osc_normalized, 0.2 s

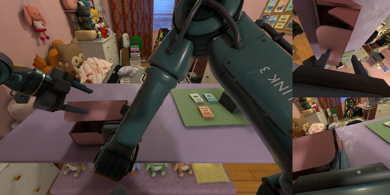R 428 -13 123, 91 -18 -37, -20 -98 0, 2. L 457 119 205, 33 -58 -75, 85 -16 50, 66. Base. Head -12 36. Camera 115 -18 443, 79 -17 -59, -21 -98 0

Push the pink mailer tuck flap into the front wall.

[0.000, 0.000, 0.000, 0.000, 0.000, 0.000, 1.00, 0.000, -0.001, -0.004, 0.000, 0.000, 0.000, -0.22, 0.000, 0.000, 0.000, 0.000, 0.000]
